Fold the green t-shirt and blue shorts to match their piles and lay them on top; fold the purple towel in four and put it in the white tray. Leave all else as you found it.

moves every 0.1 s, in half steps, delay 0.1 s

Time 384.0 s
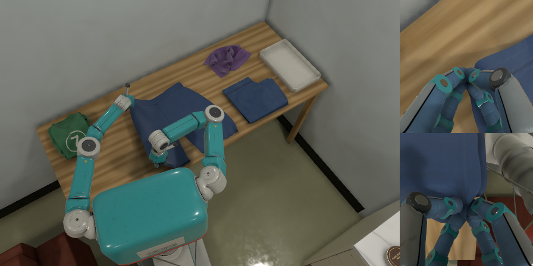C562 R451855394487599492476489403007t500486619i505500622m500507624r491500622e514822436 L405867493495578563581467548000t500506622i503500625m500494625r490500619e379815393

R540458522498500504500 L517478510513500501500
R540462522497500503500 L517480510513500501500
R539466522497500503500 L517480510511500500500
R529476518498500504500 L515486507508500501500
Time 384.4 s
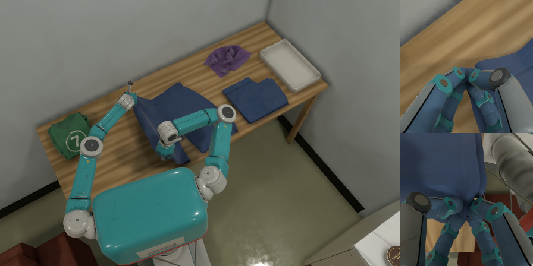C562 R459847400484598490477487404007t500486619i505500622m500507624r491500622e527818435 L409863495495572569582464545000t500506622i504500625m500494625r490500619e382814393

R521484512 L508490506506500501500
L504494502
R504494500 L503496499502500501500
R501496498
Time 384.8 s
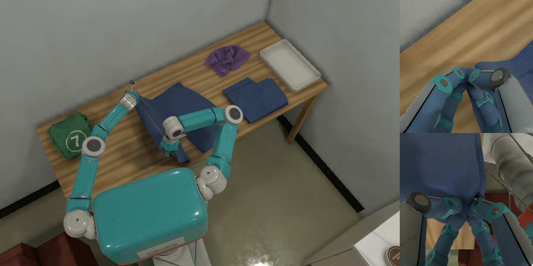C562 R463844402483598490477486404007t500486619i505500622m500507624r491500622e534817433 L410862497494570571582462543000t500506622i504500625m500494625r490500619e384814393

hold
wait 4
L496496498
R499498497 B500500499
L496496498 B500500498
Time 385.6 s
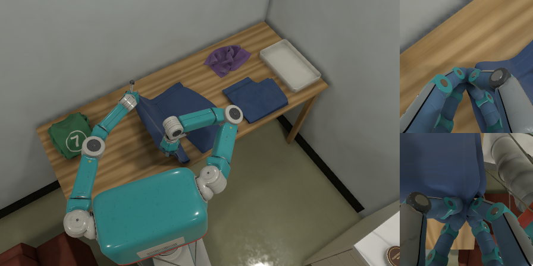C562 R463844402483598490477486404007t500486619i505500622m500507624r491500622e534817433 L410862497494570571582463543000t500506622i504500625m500494625r490500619e384814393

B500500496
R499496497 L496498498 B500500494
R499496497 L495496498500498500500 B500500493
R499496497 L493496497 B500500492
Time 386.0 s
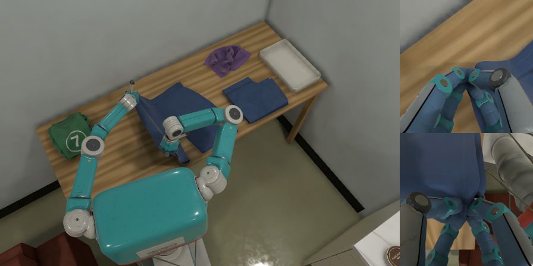C562 R463844402483598490476486404007t500486619i505500622m500507624r491500622e534817433 L411862497495570571582463543000t500506622i503500625m500494625r490500619e383814393

R496496498500498500500 L491496496 B500499491
R494498499500496500500 L487496494502498501500 B500499490
R494498500 L483496495502496501500 B500499489
R494496500500498500500 L481496494500496500500 B500498489
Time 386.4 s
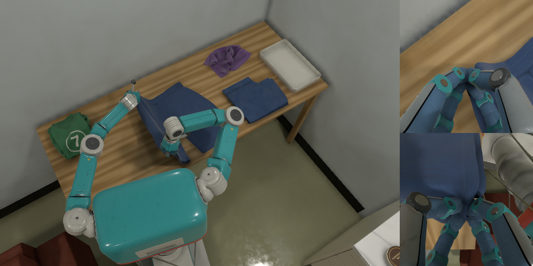C562 R463844402483598490476486404007t500486619i505500622m500507624r491500622e535817431 L412862497495570572583463542000t500506622i503500625m500494625r490500619e382813395

R494496500500496500500 L477496493500496500500 B500498488
R489496500500494500500 L475498492500494500500 B500497487
R489498500 L475498493 B500497486
R489498500500496500500 L473496492500496500500 B500496486
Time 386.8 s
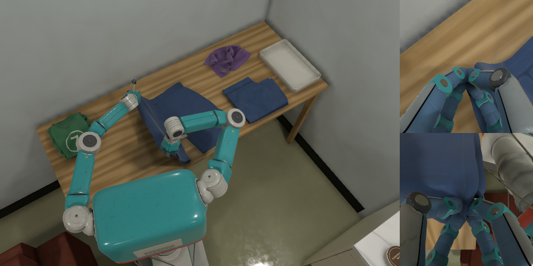C562 R464844402483598490475486404007t500486619i505500622m500507624r491500622e536817429 L413862497495570571583463542000t500506622i503500625m500494625r490500619e379811397

R489496500500494500500 L469496493500494500500 B500495485
R487496502500494500500 L467496491502494501500 B500495484
R487498502500494500500 L467496491502494501500 B500494483
R487498500500494500500 L465496491500494500500 B500493482
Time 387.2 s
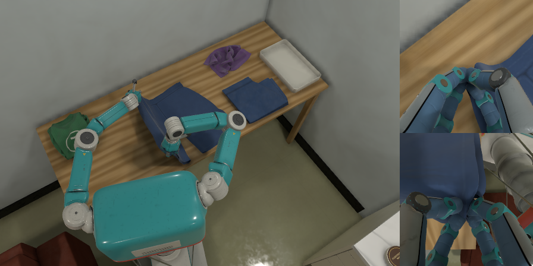C562 R464844402483598490474486404007t500486619i505500622m500507624r491500622e537817425 L414862497496570572583463541000t500506622i503500625m500494625r490500619e376809400

R487496500500494500500 L465496491500492500500 B500493481
R487496502500494500500 L465498490500492500500 B501492480
R485496502500494500500 L463496490500494500500 B501491478
R485498502500494500500 L459498491500494500500 B502490479
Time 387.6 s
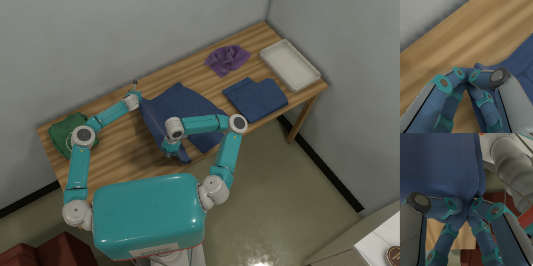C562 R464844401483598490474486405007t500486619i505500622m500507624r491500622e539818421 L415862497496570572583462541000t500506622i503500625m500494625r490500619e373807403

R482496500502492500500 L455498489500492500500 B502489477
R483496502500492500500 L458496488500492500500 B502488478
R481498502500492500500 L452496488500490500500e468486497 B503488477
R482498500500492500500 L454496487500490500500e469486494 B503487476
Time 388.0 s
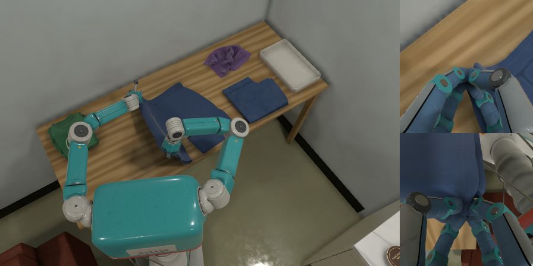C562 R465844401482598490473486405007t500486619i505500622m500507624r491500622e540818416 L415862497497570572583462540000t500506622i503500625m500494625r490500619e370805407

R481498505500490500500 L451498489500492500500e465486494 B503485479
R477496502500490500500e474506508 L443498487500490500500 B503485477
R478496501502492500500 L447494487502490500500 B502484477
R477498503500492500500 L447498486500490502500 B502482477
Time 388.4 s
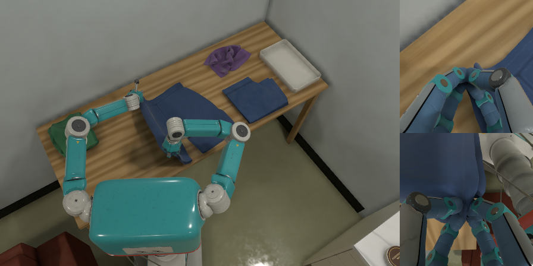C562 R465844401482598490473485405007t500486619i505500622m500507624r491500622e541818411 L416862498497570571583462540000t500506622i503500625m500494625r490500619e367802412

R478494502500490500500 L447494486500490500500 B502482473
R482496502500490500500 L453496488500492500500 B502481475
R478498505500490498500 L445500488500490500500 B502480476
R478496501500490500500 L443496483502490500500 B502479475
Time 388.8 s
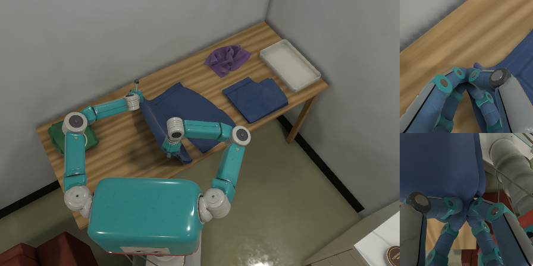C562 R465844401482598490473485405007t500486619i505500622m500507624r491500622e541819407 L416862498497570571583462540000t500506622i503500625m500494625r490500619e364800416

R478496501500490500500 L442496485500490500500 B502477477
R476498502502490500500 L442498486500490500500 B502476475
R476498502502490500500 L444496487500490502500e466490490 B502475476
R476498503500490500500 L442498486500488502500e466488489 B501474477
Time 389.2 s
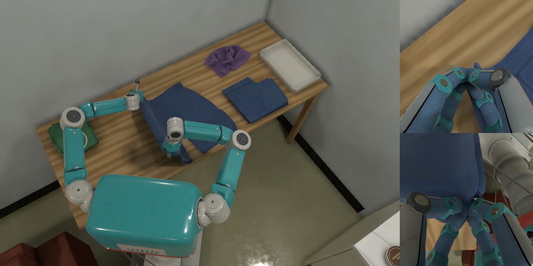C562 R465844401483598491473486405007t500486619i505500622m500507624r491500622e541818401 L417862498498570572584462539000t500506622i503500625m500494625r490500619e361799421

R476496501500490500500 L443496485500488500500e463488488 B501473476
R478496499500492500500 L445496483500490500500e463492488 B501472473
R482496502500492500500 L453496486500492500500e465494489 B501471475
R478498504500490500500 L444500488500490500500e462494488 B501470477
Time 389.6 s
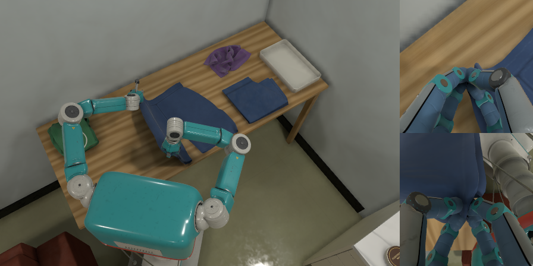C562 R465844401482598491473486405007t500486619i505500622m500507624r491500622e540818397 L417862498497570572584462540000t500506622i503500625m500494625r490500619e360796426

R474496501500490500500 L439496483502490500500 B501469476
R478496501500490500500 L443494484502490500500 B501468478
R478498502500490500500 L443498485500490500500 B500467479
R476498502500490500500 L445498486500490500500 B500466478
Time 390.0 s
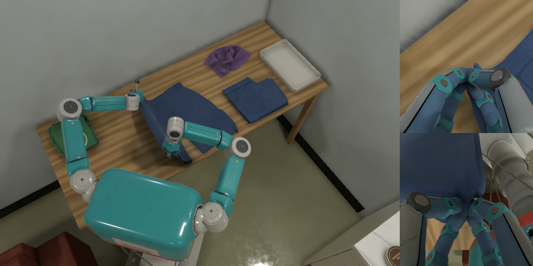C562 R465844402482598490473485405007t500486619i505500622m500507624r491500622e539817392 L416862498497569572584462540000t500506622i503500625m500494625r490500619e358795430

R477496498502492500500 L448496486500490500500 B500465474
R485496499502494500500 L461496488500492502500 B500464476
R480498503500492500500 L450500487500490502500 B500463480
R475496500500490500500 L442498484500490500500 B500462479
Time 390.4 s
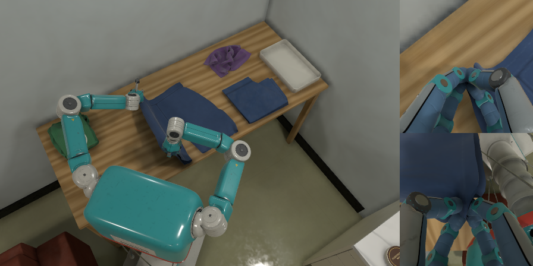C562 R465844402482598491472486405007t500486619i505500622m500507624r491500622e539817388 L417862498497570572584462540000t500506622i503500625m500494625r490500619e357794434

R479496500500490500500 L446496484500490500500 B500461481
R480498502500490500500 L448498486500490500500e468490484 B499460482
R479498500500492500500 L452498486500492500500e472492485 B499459482
R480496498500494500500 L458494486500492500500 B499459478
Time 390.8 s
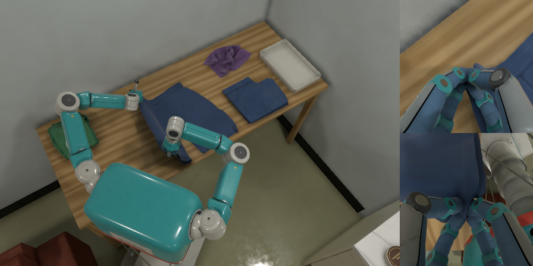C562 R464844402482598490474486404007t500486619i505500622m500507624r491500622e537816386 L414862498496570571583463541000t500506622i503500625m500494625r490500619e354793437

R489496499500494500500 L468496492500494500500 B499458480
R486498503500492500500 L461498493500492500500 B499457484
R478496499499492498500 L452496486500492500500 B499456484
R481496496500494500500 L456496485500492500500 B499455486
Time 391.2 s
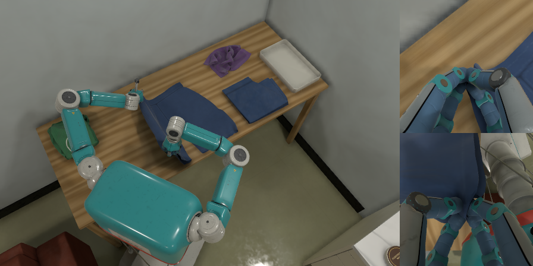C562 R465844402482598490474486405007t500486619i505500622m500507624r491500622e536816382 L416862499497570571583462541000t500506622i503500625m500494625r490500619e355792440

R485498500500494500500 L461498490501492502500 B498454487
R485498500500494500500 L463498489501494502500 B498454486
R486496497502494499500 L469496489502496499500 B498454483
R493496499500496500500 L480498494500496500500 B498453486
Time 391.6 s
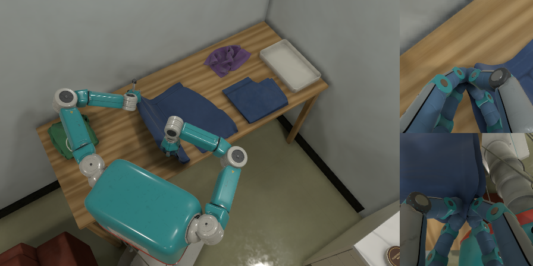C562 R464844402483598490475485404007t500486619i505500622m500507624r491500622e535816380 L413862498495570571583463542000t500506622i503500625m500494625r490500619e352792441

R490498502500496500500 L471500493500494500500 B498452491
R483496497500494500500 L465496490500494500500 B498452489
R488496497 L473494490500494500500 B498451489
R493498499500496500500 L480498494 B498451492
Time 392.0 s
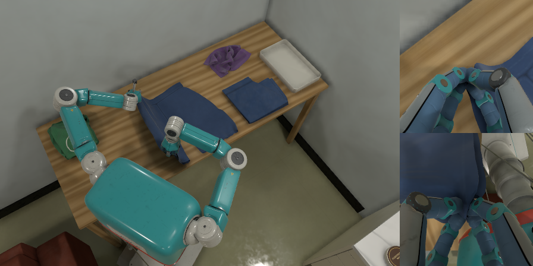C562 R464844402483598490475486404007t500486619i505500622m500507624r491500622e534815378 L413862498496570571583462542000t500506622i503500625m500494625r490500619e352792443

R491498500 L477498493500496500500 B498450493
R490496498500496500500 L476496492502496499500 B498450494
R493496499 L483496493 B497450496
R495496498500498500500 L487498496500498500500 B497449497
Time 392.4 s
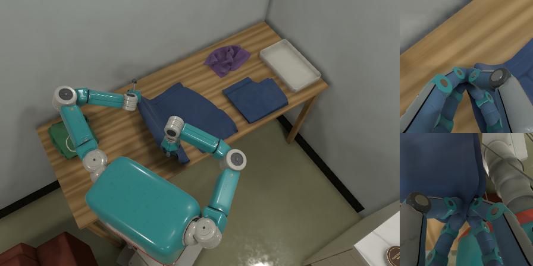C562 R464844403482598490475485404007t500486619i505500622m500507624r491500622e533815377 L412862498495570571582462542000t500506622i503500625m500494625r490500619e351792444

R494496496 L487498497 B497450494
hold
R497498499 L495498498501498502500
R496498497502498499500 L494496496
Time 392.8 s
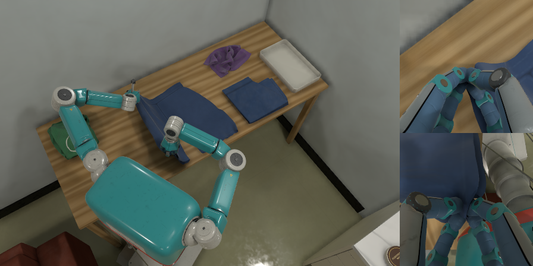C562 R463844403482598490476485404007t500486619i505500622m500507624r491500622e533815377 L411862497495570571582462543000t500506622i503500625m500494625r490500619e350792443

R496496497 L494496496
L495496498
hold
hold
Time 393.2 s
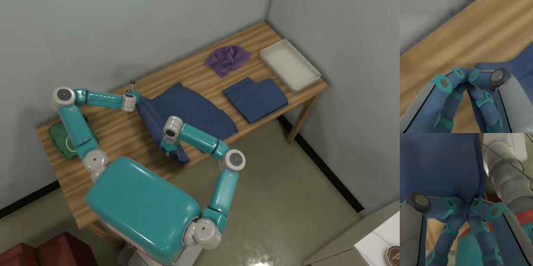C562 R463844403483598490477486404007t500486619i505500622m500507624r491500622e532815377 L410862497494570571582463543000t500506622i503500625m500494625r490500619e350792443

L499496498 B500500500
hold
hold
R504498498500502500500 L510498502500502500500
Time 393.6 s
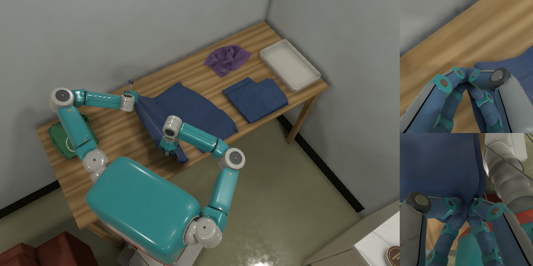C562 R463844403483598490477486404007t500486619i505500622m500507624r491500622e533815378 L409862497494570571582463544000t500506622i503500625m500494625r490500619e349792443

L504494498
R496496497500500500500 L496496497500500500500
R498498501500498500500 L493498499500498500500
hold
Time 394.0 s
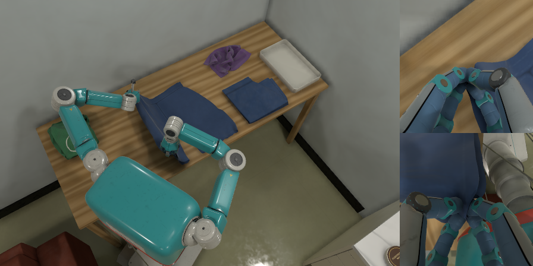C562 R463844403483598490476486404007t500486619i505500622m500507624r491500622e533815377 L411861497495570571582463543000t500506622i503500625m500494625r490500619e350792443

hold
R498496496
hold
hold
